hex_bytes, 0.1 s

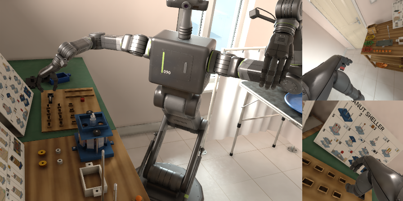R -464 692 1333, 0 100 0, -97 0 -26, 43, tips 15 18 124, 24 75 125, 6 76 125, -10 40 66, -21 39 59. L 388 338 841, 0 100 0, 40 0 91, 96, tips 15 12 123, 21 -106 124, 4 -106 125, -13 -107 122, -28 -104 102. Base. Camera 816, 4 47 88, 100 -8 0

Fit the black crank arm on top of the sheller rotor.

6B080486C7EB7FC7EB8D6800800800800800800800800800800800800800800800800800800800800800000800800800800800800800800800800800800800800800800800800
